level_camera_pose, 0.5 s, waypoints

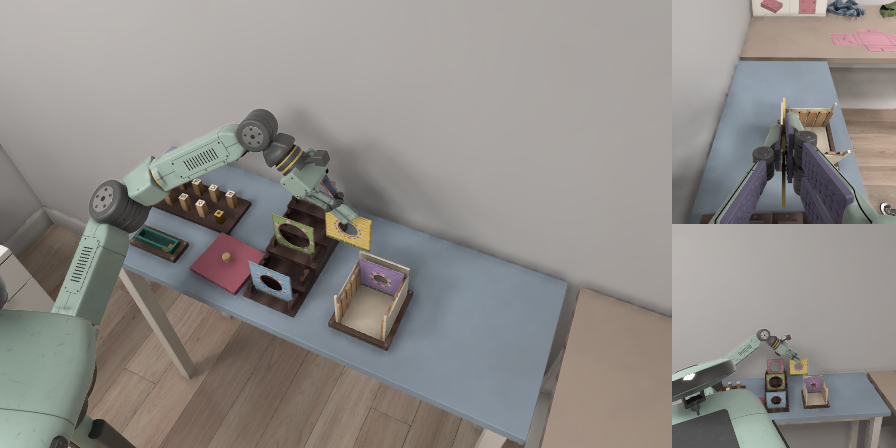R -8 860 719, 70 63 -35, -44 0 -90, 3. Base. Camera 1996, -3 78 63, 100 4 0
R498715430570563465456500410003 B500500500

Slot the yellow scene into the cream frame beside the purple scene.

R513717412570562466456500410000
